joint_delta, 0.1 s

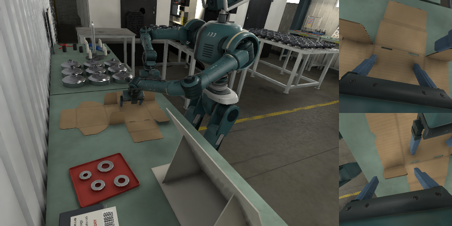R joints 81 41 -100 117 77 -79 -8, 374 -132 929, 0 1 -100, 100 -6 0, 98. L joints 63 10 -85 65 91 -53 -48, 497 -94 868, -3 -57 -82, -100 6 0, 101. Torso joints 465. Base. Camera 810 992 1454, -41 -77 -49, -90 42 9

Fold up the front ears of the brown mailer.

R470492486471470525488500 L485487499470497508478499 B500500500
